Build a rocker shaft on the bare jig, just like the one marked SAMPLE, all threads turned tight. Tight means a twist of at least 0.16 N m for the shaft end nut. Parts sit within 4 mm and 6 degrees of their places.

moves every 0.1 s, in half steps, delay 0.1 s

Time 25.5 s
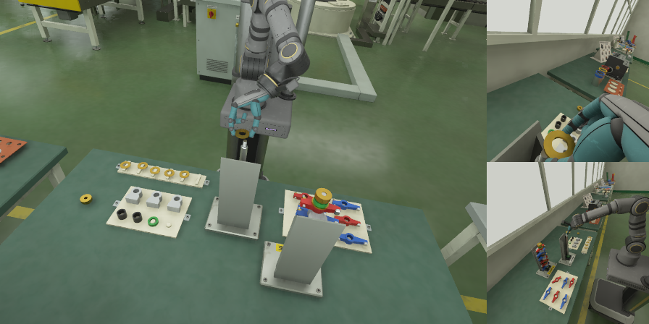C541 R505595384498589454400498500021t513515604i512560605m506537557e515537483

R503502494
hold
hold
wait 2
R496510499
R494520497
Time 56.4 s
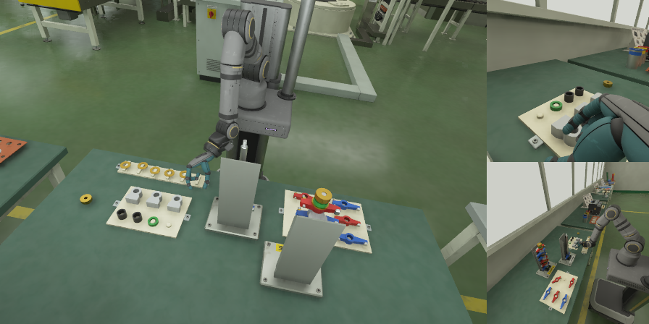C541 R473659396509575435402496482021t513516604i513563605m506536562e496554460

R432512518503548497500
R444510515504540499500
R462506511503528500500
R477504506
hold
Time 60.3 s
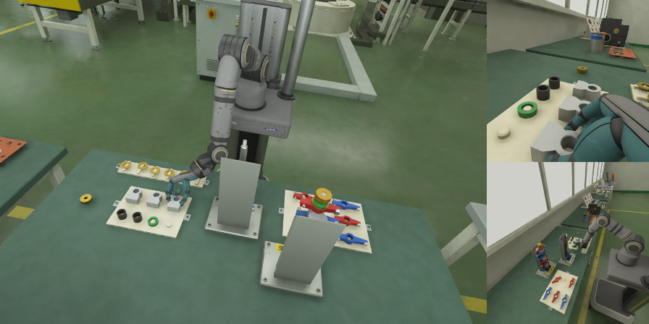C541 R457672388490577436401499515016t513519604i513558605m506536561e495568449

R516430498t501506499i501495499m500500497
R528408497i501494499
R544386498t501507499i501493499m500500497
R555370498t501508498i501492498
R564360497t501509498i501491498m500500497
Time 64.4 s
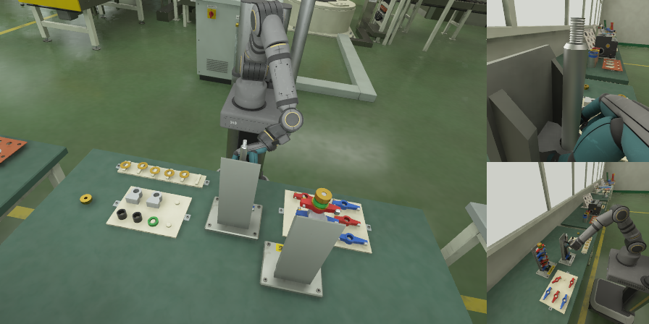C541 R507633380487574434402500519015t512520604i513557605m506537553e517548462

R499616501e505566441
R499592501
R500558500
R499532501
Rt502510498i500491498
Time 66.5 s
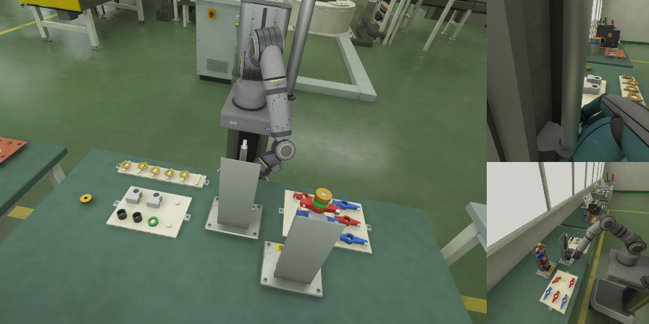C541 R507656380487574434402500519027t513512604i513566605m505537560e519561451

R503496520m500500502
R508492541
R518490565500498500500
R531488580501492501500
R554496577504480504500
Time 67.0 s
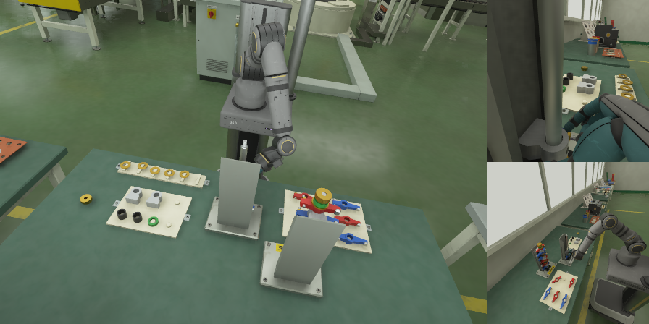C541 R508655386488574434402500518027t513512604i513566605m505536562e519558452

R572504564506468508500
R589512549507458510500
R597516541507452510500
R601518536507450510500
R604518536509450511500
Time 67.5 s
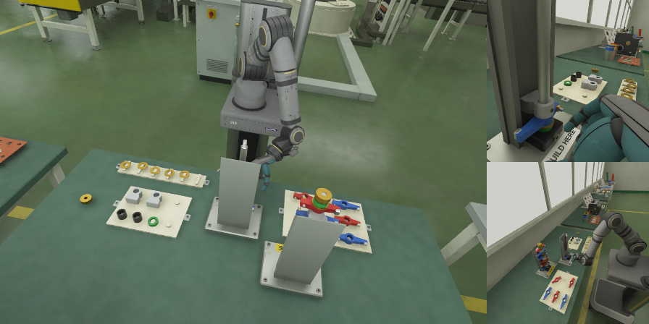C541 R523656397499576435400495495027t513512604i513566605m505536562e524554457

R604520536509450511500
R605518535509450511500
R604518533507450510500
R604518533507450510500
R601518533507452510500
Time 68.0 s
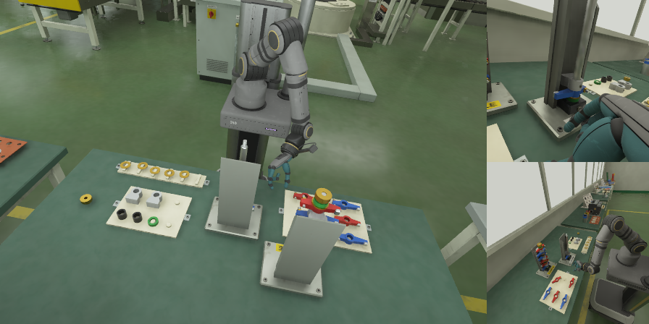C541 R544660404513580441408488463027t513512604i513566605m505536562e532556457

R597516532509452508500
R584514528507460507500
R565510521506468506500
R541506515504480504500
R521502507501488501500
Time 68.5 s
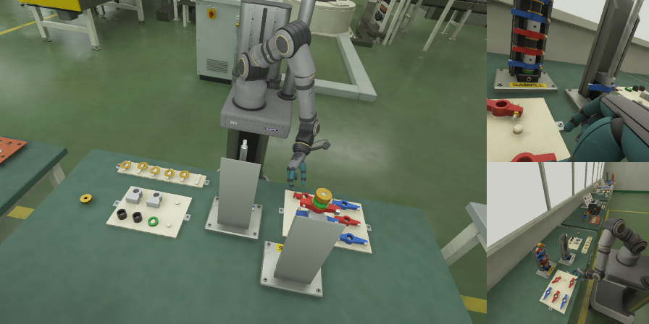C541 R561663410524584450422486439027t513512604i513566605m505536562e538558458

hold
hold
hold
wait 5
R507508490
R517518480
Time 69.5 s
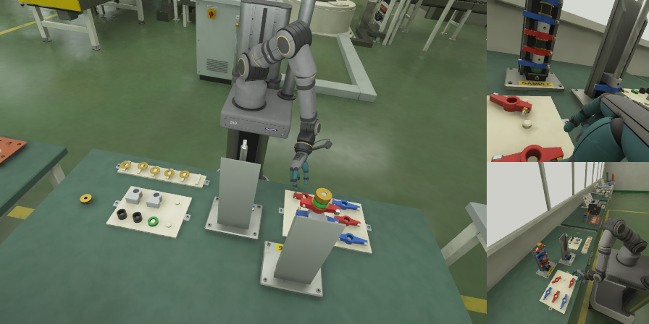C541 R563663410525584452424486436027t513512604i513566605m505536562e538558459

R524532473500498500500
R524542473
R518546478
R511544488
R504532496
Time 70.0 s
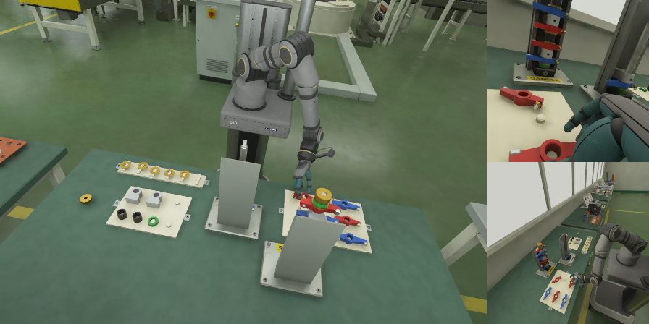C541 R567670406525584452425486436027t513512604i513566605m505536562e541564455

hold
R499506499
Rt499500500
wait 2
R499504499t499505500i500495500
R499506499
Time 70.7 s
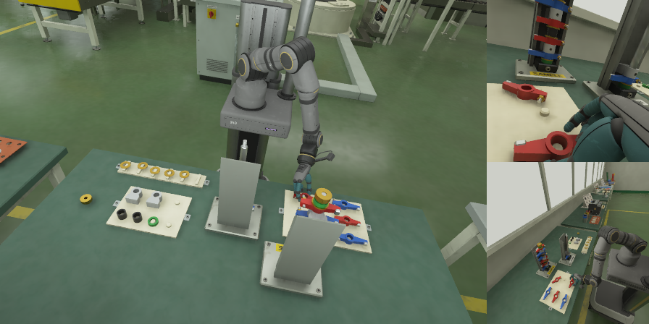C541 R568673406526584452425486435026t514512604i513566605m505536562e543567454

Ri500495500
R499504499501502501500t499504500i500496500
Rt498504500i500496500
Rt498504500i500496500
Rt498501500
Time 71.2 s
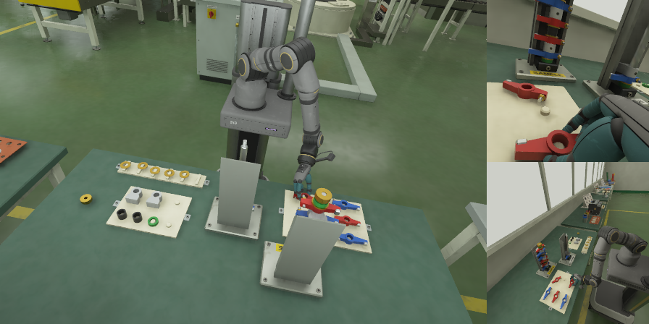C541 R568673406526584452425486436019t515517604i513560605m505536562e543568454

Rt498504499i500497499m500500499
Rt498510498i501491498m500500498
Rt499516496i502486496m500500497
Rm500500497
R496500499t499516496i502486496m500500497
R496484499m500500497
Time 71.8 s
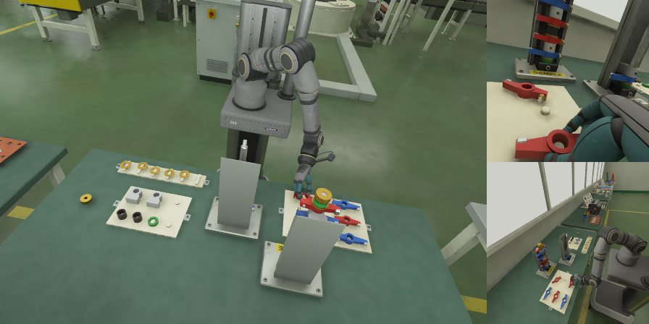C541 R568673406525584452425486436015t515519604i513557605m505536560e543568453

R491464497
R480438492t500513497i502488497m500500497
R464418488t501508499i501493499
R446402478t501506499i501495499m500500498
R433388474t501507499i500493499m500501498
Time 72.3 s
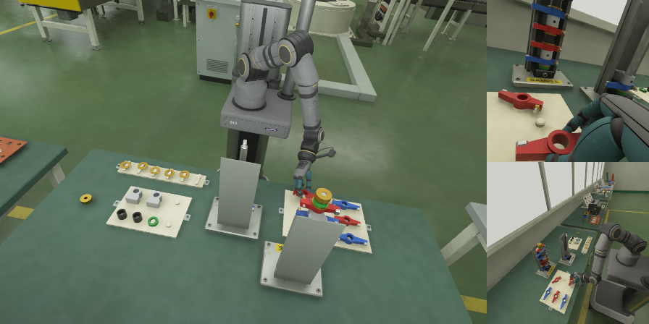C541 R567668405525584452424486436015t513519604i513557605m505537556e540562456

R420380470t501509498i501491498
R416376469t501511498i501490497
R413374469t502513497i502488496m500501499
R416374469t502514496i502487496
R415374470t502516496i502486496
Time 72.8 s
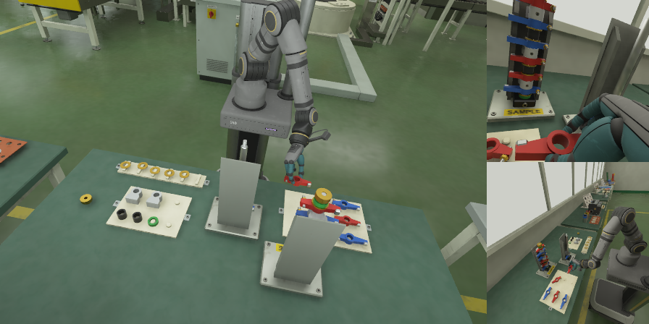C541 R552645399525584452425486436016t514519604i513557605m505538553e527544469

R415374470
R415374468
R415374468
R415374468
R416372469
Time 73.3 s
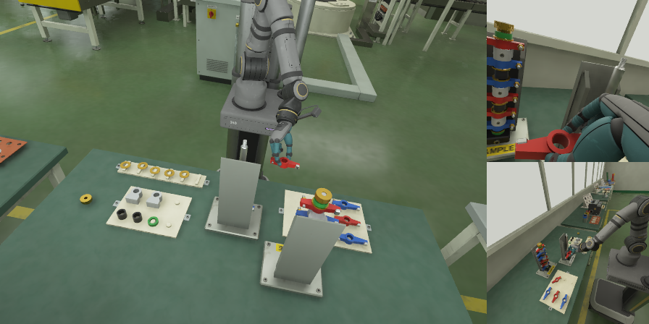C541 R536621394525584452424486436016t514519604i513557605m505538553e518535488

R417372468
R415374468
R409390465
R403410462
R409450465
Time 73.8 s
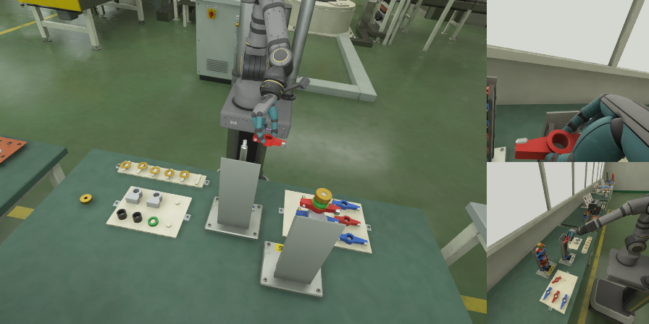C541 R520598387525584452424486436016t514519604i513557605m505538553e516533500

R420486470
R444506480
hold
hold
hold
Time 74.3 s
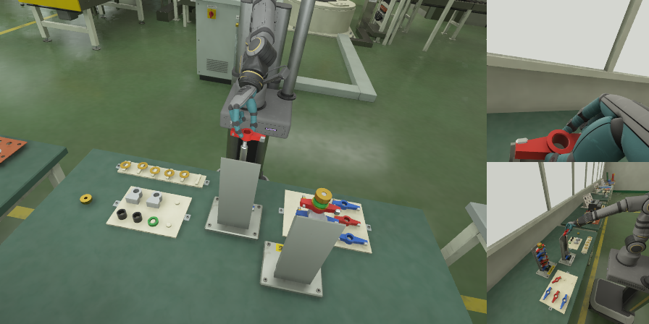C541 R507593382525584452424486436016t514519604i513557605m505538553e514533497

hold
hold
R500510500501496499500
R501522499503494500500
R501536499
R501544499503496500500
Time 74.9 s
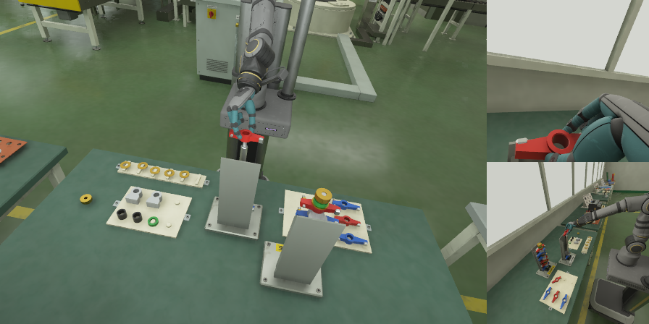C541 R506593382526584453425486435016t514519604i513557605m505538553e514533497

R500552500
R500558500
R497576500
R497594500
R499612501t503516496
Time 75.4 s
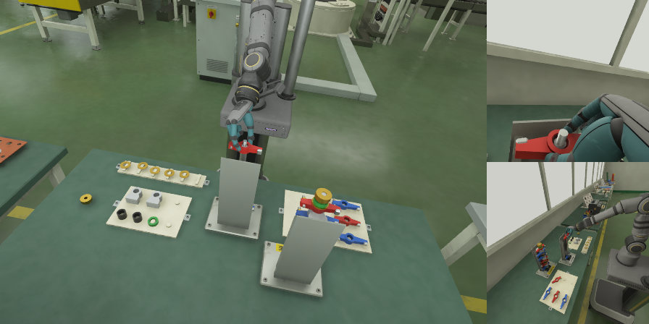C541 R506603382526585454426487434016t514519604i513557605m505538553e514534493

R500622500
R500630500
R501634499
R503636500
R501634499t499516496
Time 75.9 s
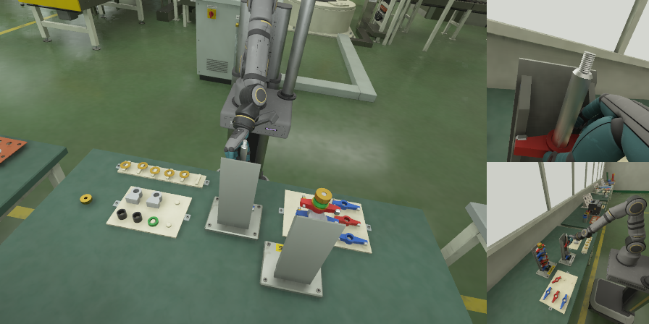C541 R506627382526585455426487434016t517519604i513556605m505538553e512538479

R503620500
R503598500
R501566501
hold
hold
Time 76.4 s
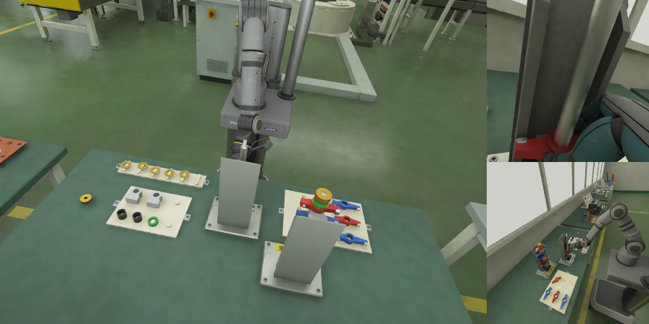C541 R507649382527585454426487433016t515519604i513557605m505538553e507547464

hold
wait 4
R500500500
hold
hold
Rt501509498i501491498
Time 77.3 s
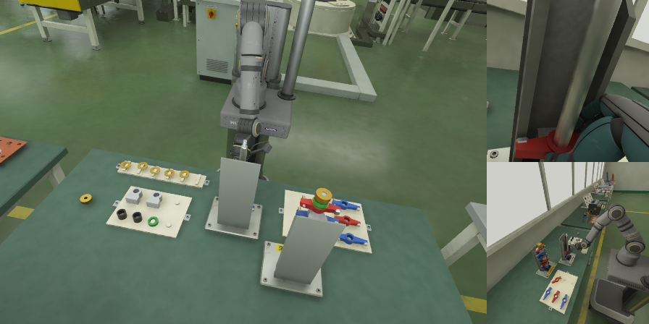C541 R507651382527585454426487433016t515520604i513557605m505538553e507549462

Rt500502500i500498500
Rt500499500i500501500
Rt500498500i500501500
Rt500498500i500501500
Rt500498500i500501500
Ri500501500
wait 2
Ri500501500m500499503
R499492501t499500500i500502500m500499506
R494476503m500498506
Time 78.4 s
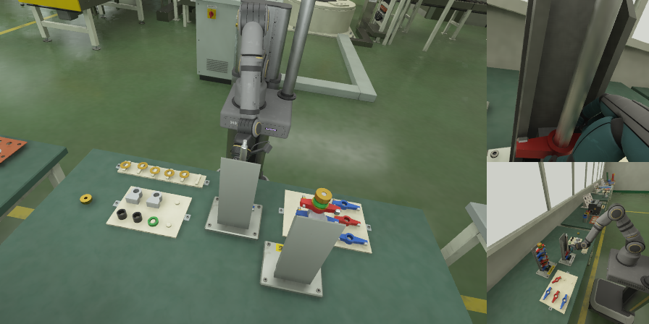C541 R507651382527585454426487433021t515516604i513560605m505538553e507549462

R483462514t498500500m500499506
R460462536500502500500t499500500
R440472556500508500500
R433492566501522499500i500502500
R436508566503536497500
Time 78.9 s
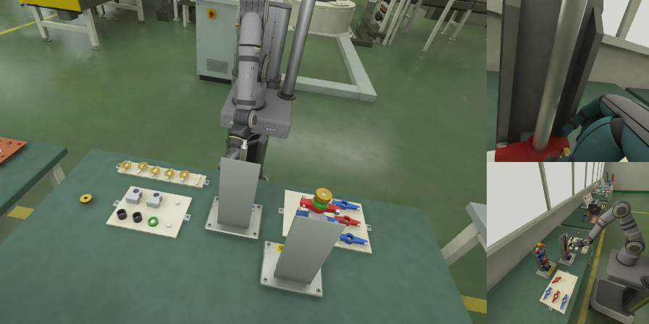C541 R501646388526585454425487435021t513516604i513562605m505536561e506544468

R440520565503548494500m500500501
R442526563504552496500
R443528565504554496500
R443530565504556496500
R445530563504556496500
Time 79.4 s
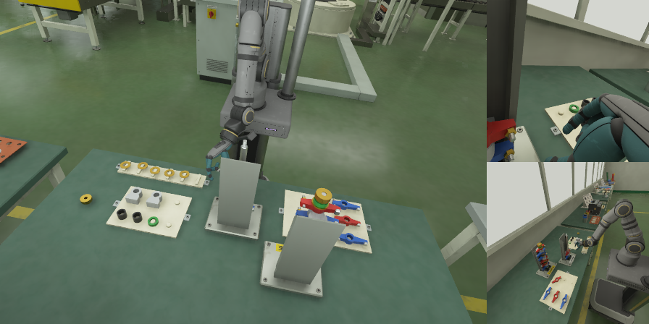C541 R489649400514585449409491460021t513516604i513563605m505536562e507543470

R443530562504556496500
R443530562504556496500e490512485
R443530562504556496500
R443530562504556496500
R443530562504556496500
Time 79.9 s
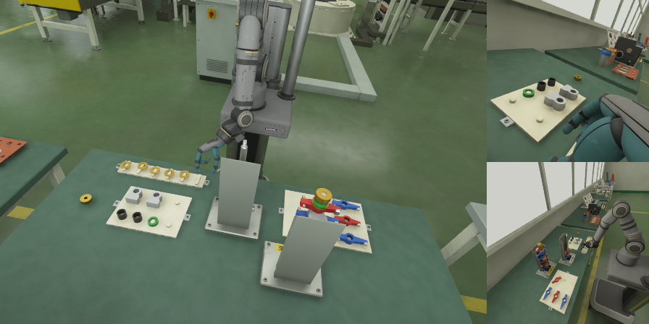C541 R478655412498586449400495496021t513516604i513563605m505536562e506545468

R445530560504554496500
R445530560504554496500
R445528560504554496500
R449526556503550497500
R457522547503544497500
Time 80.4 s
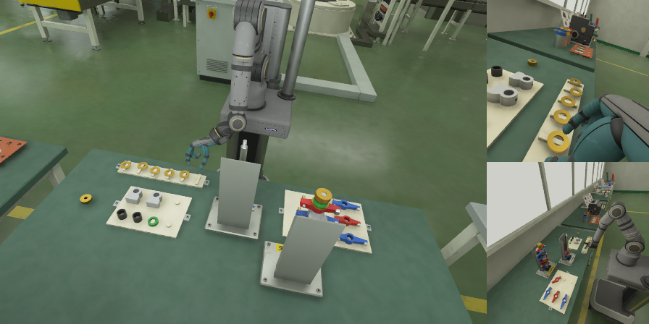C541 R467661424483587455405497531021t513516604i513563605m505536562e503548464

R467516535501532499500
R479510522501520499500
hold
hold
hold
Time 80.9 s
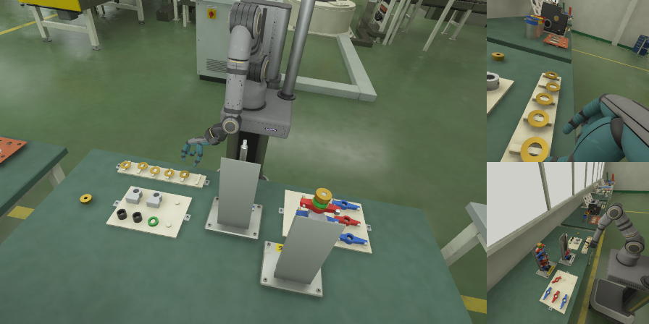C541 R462663429476588459412498547021t513516604i513563605m505536562e501550462

hold
R491508486t500495500i500504500
R483518475i500505500
R477532466
R477542466501502499500
R483546475
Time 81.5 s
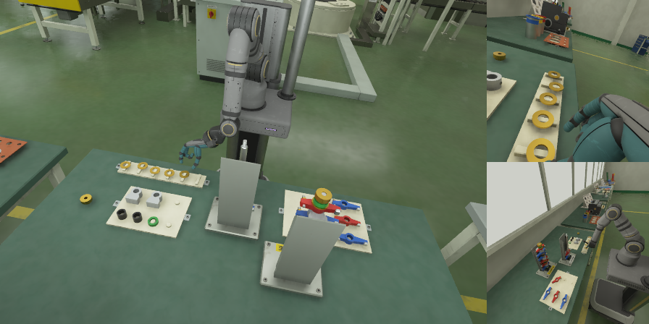C541 R460666427476588459412498547027t513512604i513567605m505536562e500552460

R488544483
R494532492500500500500
hold
hold
R500502500
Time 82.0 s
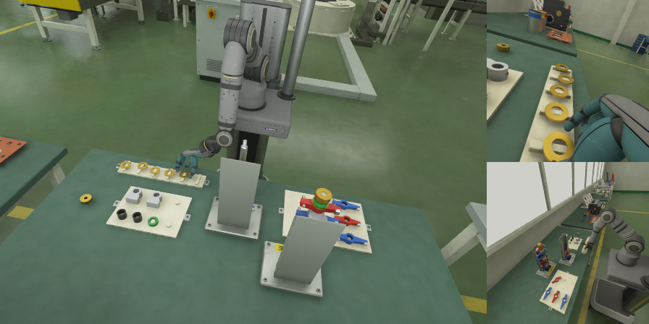C541 R458673423476588460412498548028t513511604i513568605m505536562e498559455

hold
hold
Rt500506500i500495500
hold
Rt500506500i500495500
Rt500501500i500499500
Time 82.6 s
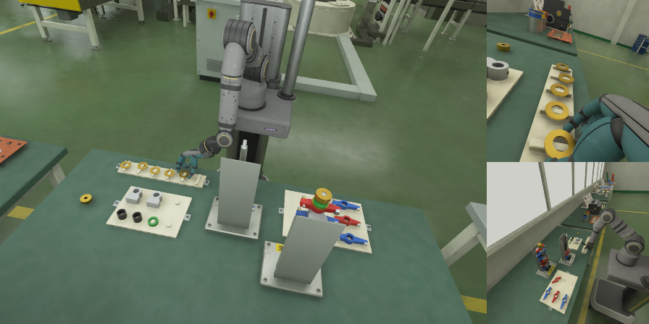C541 R458673423476588460412498548022t513516604i513564605m505536562e498559454

Rt500503499i500496499m500500499
Rm500500498
Rt500504500m500500497
Rt500504500
Rm500500498
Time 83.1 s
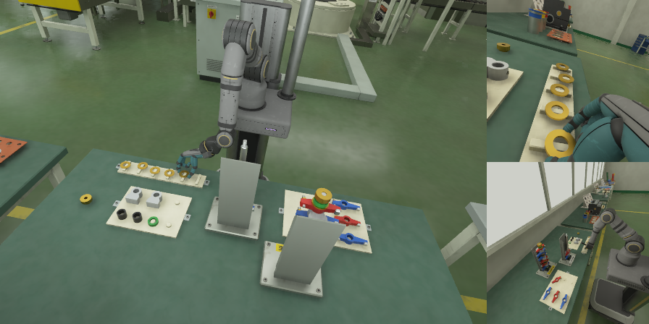C541 R458673423476588460412498548020t513516604i513562605m505536560e498559454

Ri501496500m500500498
R500490500
R501472499
R507452493500498500500
R518432484500494500500
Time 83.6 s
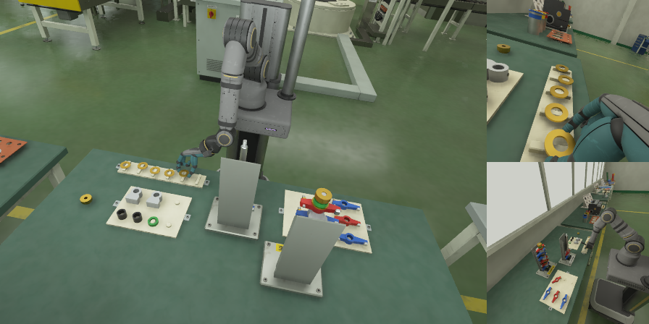C541 R458671423476588460412498548020t513517605i513562605m505536558e498558455

R531416471500488500500
R546400461500484500500
R556390451500482500500
R561382448500480500500
R564380445500480500500
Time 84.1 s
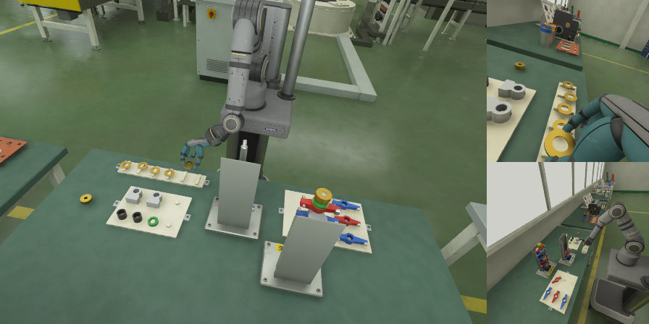C541 R465654417479588458409498541020t513517605i513562605m505536558e503547465

R564378445500480500500
R565378444500478500500
R565378444500478500500
R565378444500478500500
R564378445500480500500
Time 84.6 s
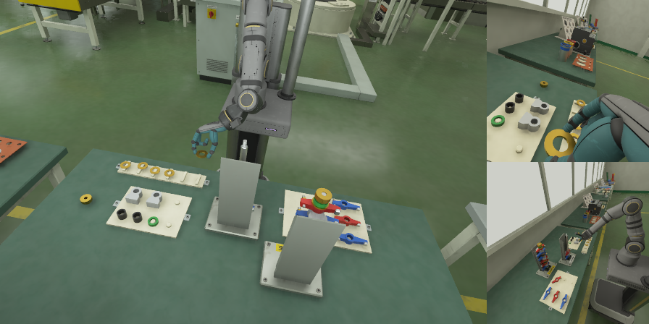C541 R478631406485588455404498528020t513517605i513562605m505536558e509539478

R564378445500480500500
R565378444501478499500
R565380444501478499500
R564380445500478500500
R567388442500478500500
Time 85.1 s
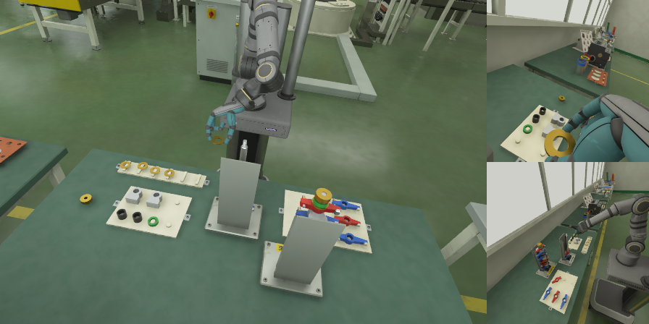C541 R491608396492589454401498514020t513517605i513562605m505536558e513536486

R572404436500478500500
R574436435500478500500
R567476442499480499500
R550502457499486499500
hold
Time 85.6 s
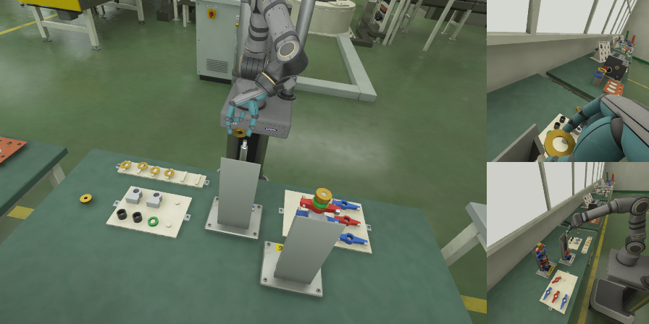C541 R504594384498589454400498500020t513517605i513562605m505536558e514536484

R512508487
hold
hold
hold
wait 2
R500510500
